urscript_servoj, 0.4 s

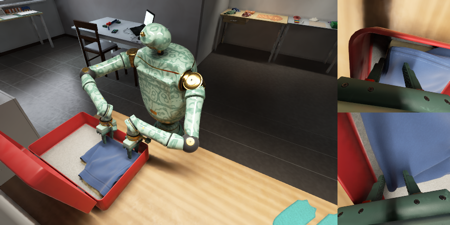R joints 92 23 -104 100 -133 85 -42, 480 -63 55, 15 3 -99, 97 17 15, 44. L joints 60 33 -67 113 94 -122 31, 451 133 60, 15 1 -99, 97 17 15, 44. Torso joints 291. Base. Camera 801 675 895, -58 -49 -65, -66 75 3
servoj([1.5979, 0.3949, -1.8188, 1.7481, -2.3263, 1.4818, -0.7352]) # right
rq_move(153) # right
servoj([1.0525, 0.5818, -1.1746, 1.9757, 1.6332, -2.1311, 0.5375]) # left
rq_move(153) # left
set_torso([0.291])
set_base([0.000, 0.000, 0.0000])

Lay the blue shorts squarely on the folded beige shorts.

servoj([1.6420, 0.3981, -1.7989, 1.7557, -2.2597, 1.5285, -0.7764]) # right
servoj([1.1154, 0.5929, -1.1801, 1.9925, 1.7462, -2.1670, 0.5822]) # left
